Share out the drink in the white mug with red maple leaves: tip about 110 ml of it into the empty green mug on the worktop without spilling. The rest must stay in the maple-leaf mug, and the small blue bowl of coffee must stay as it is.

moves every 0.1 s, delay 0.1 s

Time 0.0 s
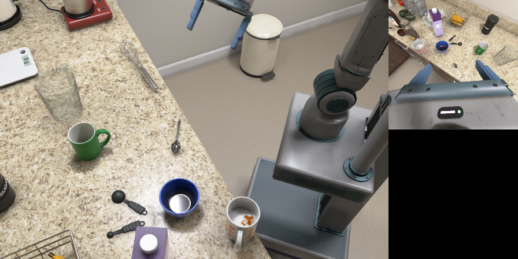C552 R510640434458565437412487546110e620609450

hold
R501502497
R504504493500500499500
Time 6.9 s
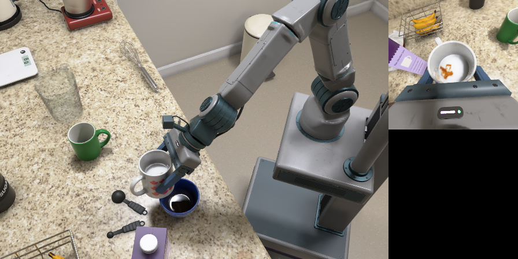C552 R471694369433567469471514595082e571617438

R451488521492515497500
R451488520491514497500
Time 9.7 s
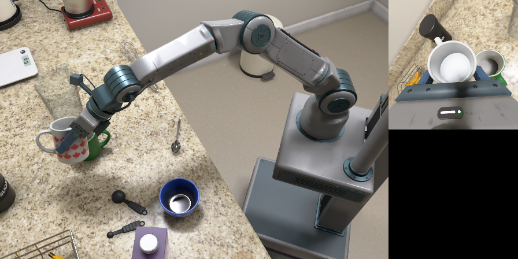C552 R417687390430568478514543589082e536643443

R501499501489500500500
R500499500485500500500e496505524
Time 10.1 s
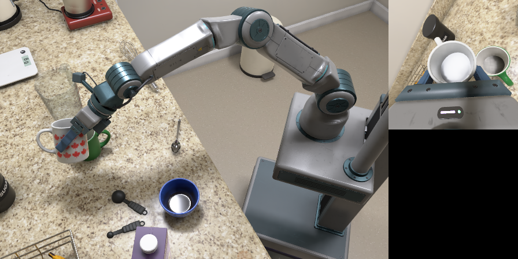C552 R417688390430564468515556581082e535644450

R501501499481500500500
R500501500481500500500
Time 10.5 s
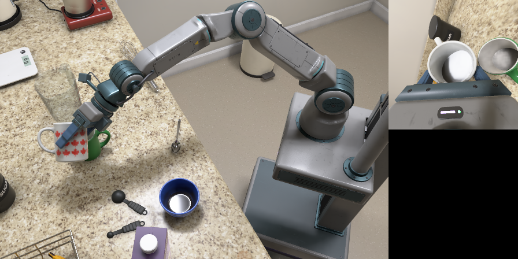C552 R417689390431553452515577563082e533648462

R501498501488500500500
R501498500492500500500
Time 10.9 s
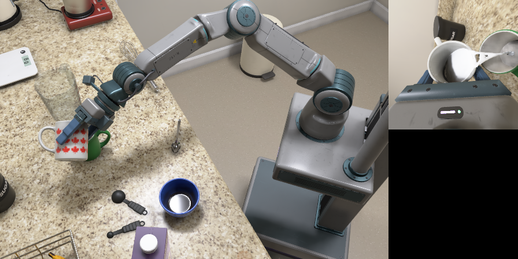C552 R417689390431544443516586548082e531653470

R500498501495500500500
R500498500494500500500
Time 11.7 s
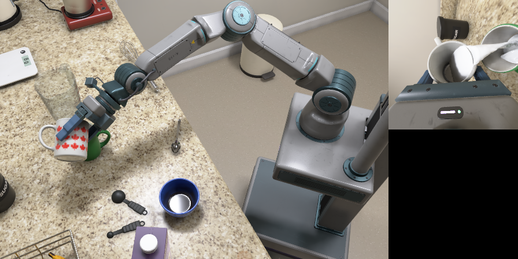C552 R417689390431536437517592534082e529659477

R501498500494500500500
R500498501495500500500
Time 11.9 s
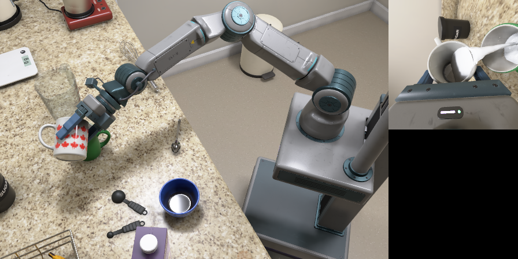C552 R417688390431533436516594531082e529661478

R500498502497500500500
R501499500
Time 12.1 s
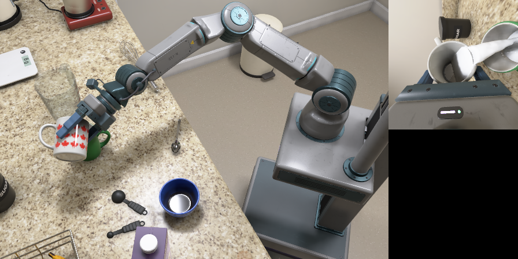C552 R417688390431531434517595527082e529662480

R501500499505500501500
R501501498512500501500
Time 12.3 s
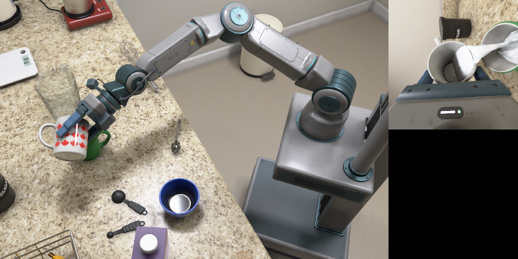C552 R417688390431531434517595527082e529663480

R501501497516499500500
R501501499517500500500
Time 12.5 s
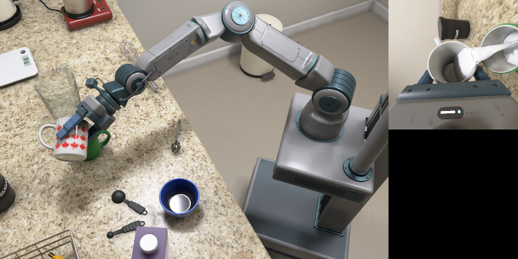C552 R417689390431536437516592535082e529659477

R500500501518500501500
R501498500518500501500
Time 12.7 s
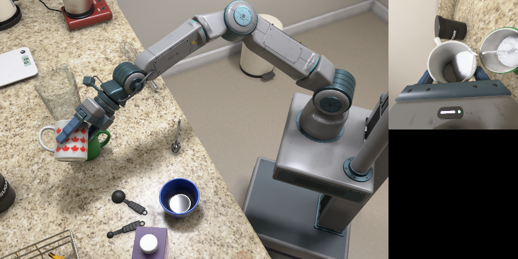C552 R417690390431544442516587547082e530655472

R500497501518500501500
R501496501519500501500
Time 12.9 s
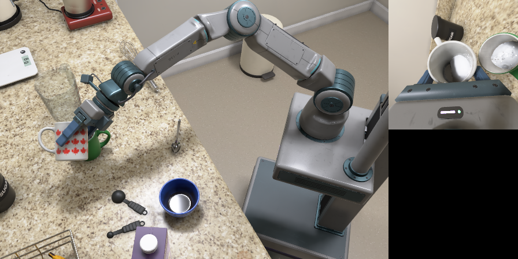C552 R417689390431551449516580558082e531652467

R501495501519500501500
R501493501518500501500
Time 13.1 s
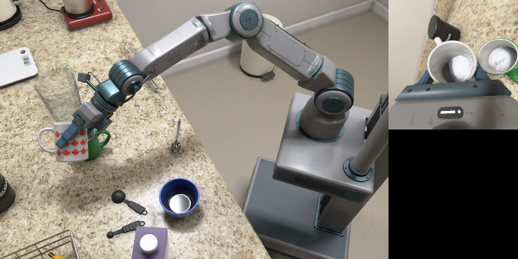C552 R417689390431558457515570569082e532649462

R500494501517500501500
R500493501516500501500
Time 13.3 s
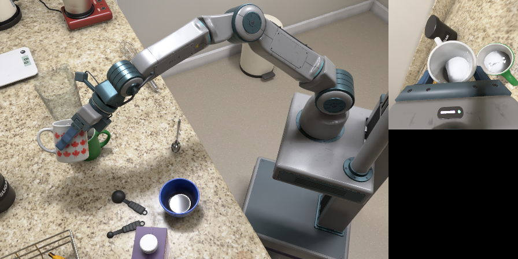C552 R417688390431562463515562577082e533648457

R501495501512500501500
R501496501508500501500
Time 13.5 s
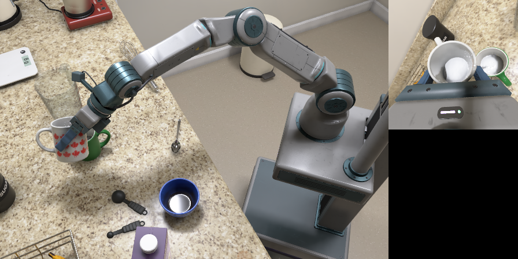C552 R417687390430566471515552584082e533647452

hold
hold
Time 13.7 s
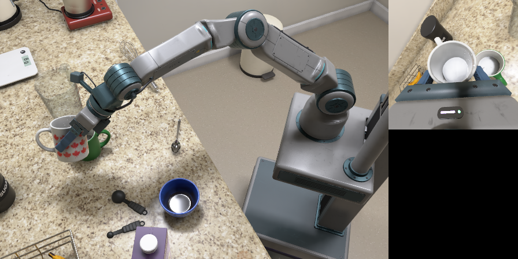C552 R417686390430567477514545588082e533646450

hold
R501499501500500500500
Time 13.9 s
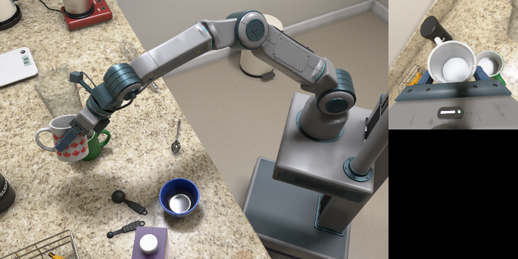C552 R417686390430568478514543589082e533646450

hold
R502499500
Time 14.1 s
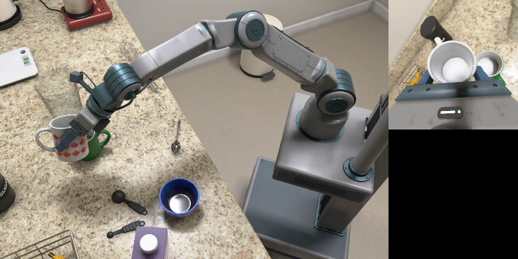C552 R417686390430568478514543589082e533646450

R506499498501499500500
R512498496502498501500
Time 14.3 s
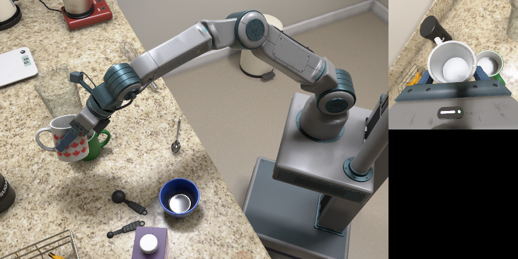C552 R417686391430568479515543589082e533646450

R521497492503498502500
R530497489504497502500
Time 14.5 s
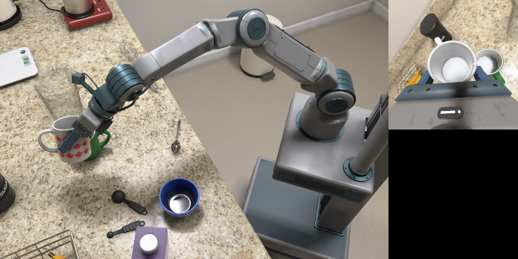C552 R419686390430568479514542590082e534644450

R539498485506495502500
R545500484507493502500
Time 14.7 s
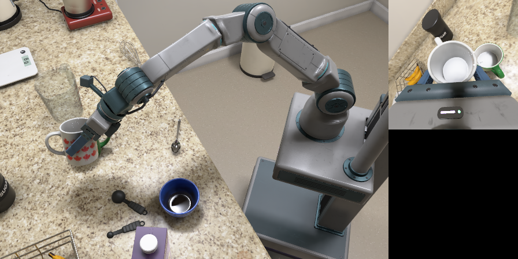C552 R424686388429567479511540591082e539640450

R548502482508491503500
R548505481508489503500
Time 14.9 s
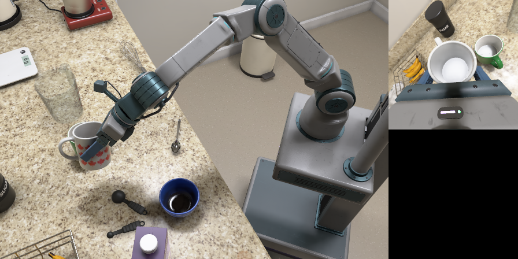C552 R435686383429567479505534594082e545633450

R548509480508488503500
R548510481508487503500
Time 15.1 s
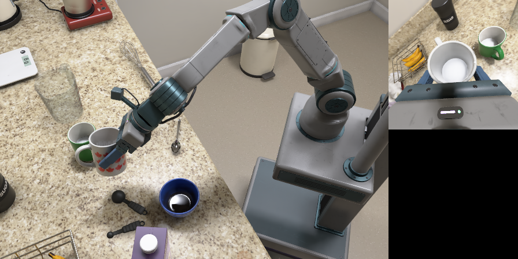C552 R443687380429567478499530595082e551628449

R549510481508486503500
R549510481507485503500
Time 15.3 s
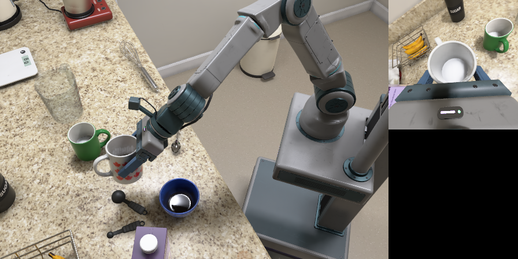C552 R456690375430566475486522597082e558624448

R549508480507485503500
R550505479507485502500
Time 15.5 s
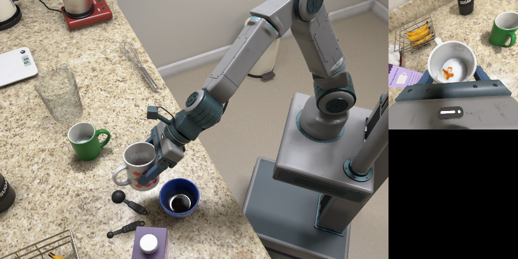C552 R467693371431566471475516595082e563620447

R551502479507484502500
R550501480506484501500
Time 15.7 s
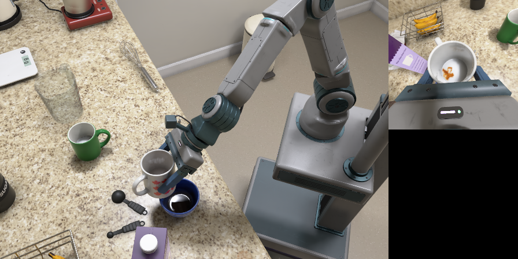C552 R478694366433567467464510593082e569617445

R550501480505485501500
R550501479504485501500
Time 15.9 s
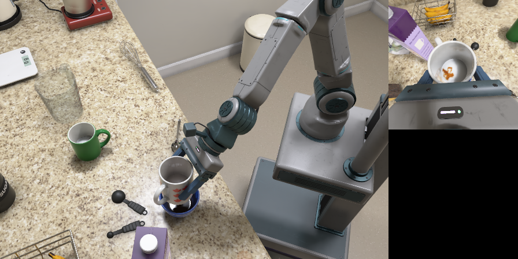C552 R489695362437568462453505588082e574615445

R551502479503484501500
R549505480502485500500
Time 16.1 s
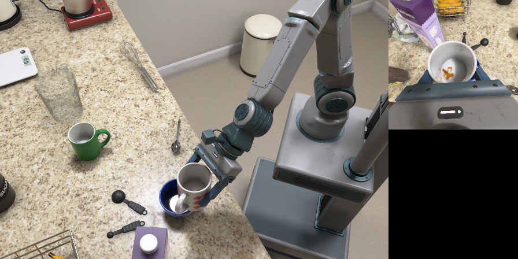C552 R500695357441569458443502582082e580613445

R545508481501486500500
R539512484500488500500
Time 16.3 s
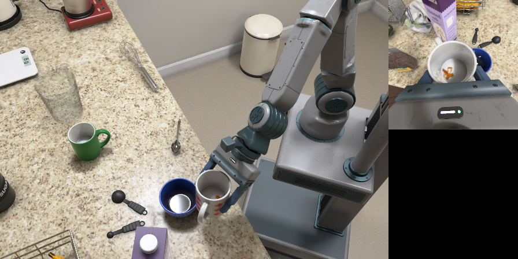C552 R511697353446569452434500575082e584612444

R531517487500490500500
R523521490500493500500
